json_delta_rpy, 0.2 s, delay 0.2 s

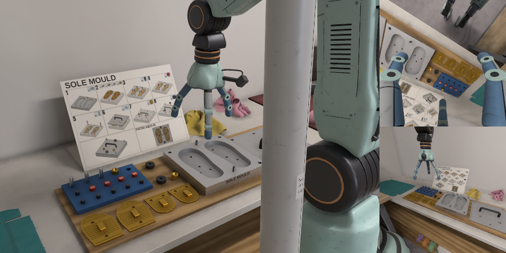R 345 16 279, 0 0 -100, 0 100 0, 142, tips 0 -82 147, 71 41 147, -71 41 147. Base. Camera -297 527 657, 73 -53 -44, -58 -82 3

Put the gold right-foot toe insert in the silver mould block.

{"arm": {"position": {"x": 3.8, "y": 19.2, "z": -13.9}, "grip": 0.87, "thumb": {"thumb_x": 0.0, "thumb_y": 8.4, "thumb_z": 0.1}, "index": {"index_x": -7.3, "index_y": -3.9, "index_z": 0.1}, "middle": {"middle_x": 7.3, "middle_y": -3.9, "middle_z": 0.1}}}
